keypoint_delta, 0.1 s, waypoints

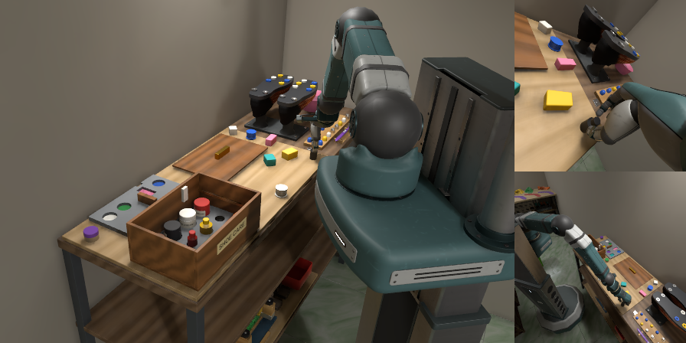R 221 713 1423, 0 100 2, 2 -2 100, 13, tips 15 27 124, 16 67 125, 6 43 74. Base. Camera 774, 2 50 87, 100 -4 0

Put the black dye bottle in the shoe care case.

R500500500500499505499499494t500504500i500497501m500500500 B500500500
